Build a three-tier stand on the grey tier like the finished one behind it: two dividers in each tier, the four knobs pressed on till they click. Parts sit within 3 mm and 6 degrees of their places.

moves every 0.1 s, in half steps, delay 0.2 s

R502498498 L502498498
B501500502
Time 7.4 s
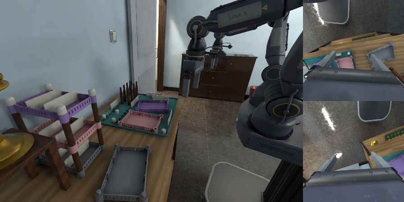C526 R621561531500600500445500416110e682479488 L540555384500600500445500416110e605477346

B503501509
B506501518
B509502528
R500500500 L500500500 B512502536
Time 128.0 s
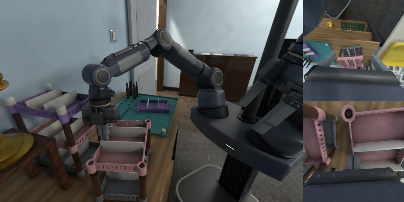C526 R458588347500599487600499495003e508511412 L558545322461591512472500404110e658480327

R502508502
R502510502
R502510502
R502508502
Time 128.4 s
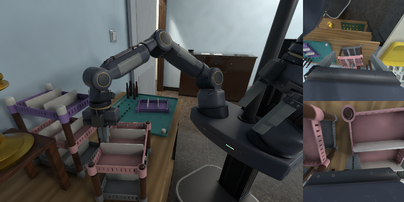C526 R458591347500599487600499495003e508512412 L558545322461591512472500404110e658480327

R502506502
R502504502
R502504502502500500500
hold
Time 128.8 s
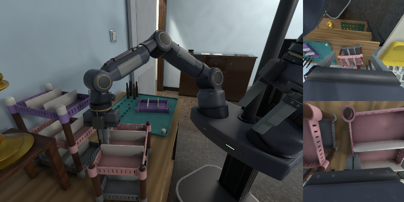C526 R458592347500599486600500495003e507512412 L558545322461591512472500404110e658480327

R502504502
R502498502500500500500
hold
hold
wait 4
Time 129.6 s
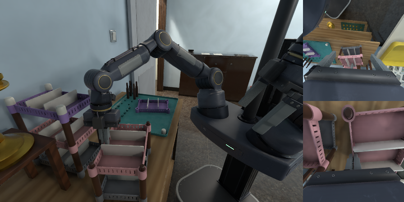C526 R458592347499599486600500495003e508512412 L558545322461591512472500404110e658480327

hold
R502498502500500500514
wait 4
R500484500502500500500
R502464500502500500520
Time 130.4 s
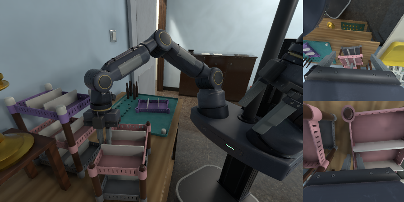C526 R458592347499599487600500495017e508511412 L558545322461591512472500404110e658480327

R511440512500502500500
R525422527498504500500
R539422558498510500500
R549444594496514500500
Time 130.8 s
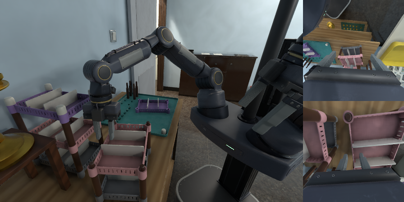C526 R461580350499599487600500494037e511505416 L558545322461591512472500404110e658480327

R548466620494520500500
R544482630494524500500
R536492632494526500500
R530496633492528500500
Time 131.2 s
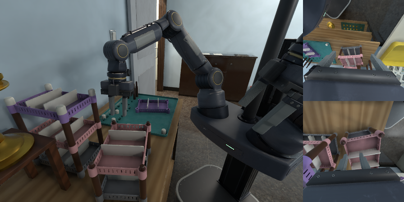C526 R470572373496598483598500479037e524489437 L558545322461591512472500404110e658480327

R524500635492530502500
R518502633492530502500
R514504635492532502500
R510506632492534504500
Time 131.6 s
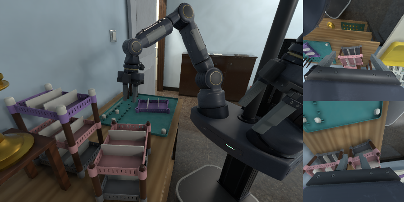C526 R475572403490597478591500458037e541482453 L558545322461591512472500404110e657480327

R506508634492536506500
R503510638492536506500
R499510636492534506500
R495512636494534506500
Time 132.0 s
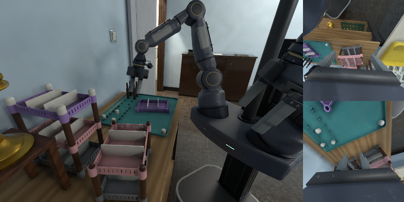C526 R476574433480595476576500435037e555478459 L558545322461591512472500404110e657480327

R491514639494534506500
R488514635494532506500
R487516639496530508500
R482516635498528508500
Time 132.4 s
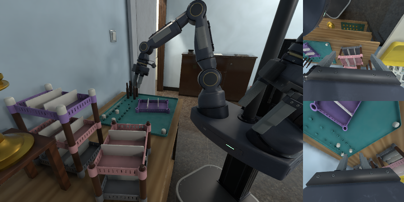C526 R474577463469592477557499418037e555479460 L558545322461591512472500404110e657480327

R480518633498526506500
R476520635498524506500
R474522631498520506500
R472522625498516504500
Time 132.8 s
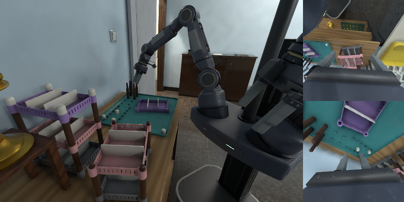C526 R469581493461590483540500408037e546484466 L558545322461591512472500404110e657480327

R473524605500510504500
R478524579
R486520547
R493516522
